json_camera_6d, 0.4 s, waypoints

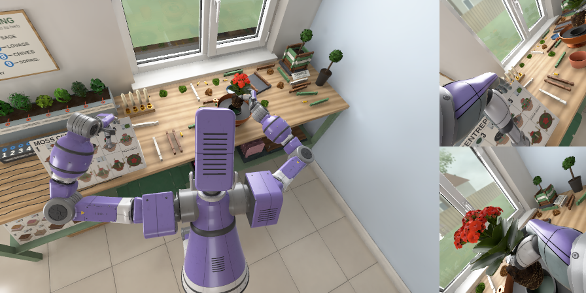R 110 -303 1285, -79 -32 52, 58 -66 48, 6, tips 15 36 124, 23 56 125, 7 57 125, -10 43 56. L -446 -54 952, -10 53 84, 2 85 -53, 96, tips 15 15 121, 21 -109 123, 4 -109 124, -13 -109 120. Base. Camera 1947, 9 -53 -84
{"right": {"position": [0.110, -0.303, 1.285], "rotation": [-0.190, -0.682, -0.706, 0.580, -0.659, 0.480], "gripper": 0.006, "thumb": [0.015, 0.036, 0.124], "index": [0.023, 0.056, 0.125], "middle": [0.007, 0.057, 0.125], "ring": [-0.010, 0.043, 0.056]}, "left": {"position": [-0.446, -0.054, 0.952], "rotation": [0.995, 0.036, 0.091, 0.018, 0.849, -0.528], "gripper": 0.096, "thumb": [0.015, 0.015, 0.121], "index": [0.021, -0.109, 0.123], "middle": [0.004, -0.109, 0.124], "ring": [-0.013, -0.109, 0.120]}, "base": [0.000, 0.000, 0.000]}

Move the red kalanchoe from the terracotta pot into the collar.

{"right": {"position": [0.102, -0.283, 1.320], "rotation": [-0.190, -0.683, -0.705, 0.583, -0.657, 0.479], "gripper": 0.000, "thumb": [0.017, 0.047, 0.120], "index": [0.023, 0.054, 0.124], "middle": [0.006, 0.050, 0.122], "ring": [-0.010, 0.043, 0.056]}, "left": {"position": [-0.446, -0.054, 0.952], "rotation": [0.995, 0.036, 0.091, 0.018, 0.849, -0.528], "gripper": 0.096, "thumb": [0.015, 0.015, 0.121], "index": [0.021, -0.109, 0.123], "middle": [0.004, -0.109, 0.124], "ring": [-0.013, -0.109, 0.120]}, "base": [0.000, 0.000, 0.000]}
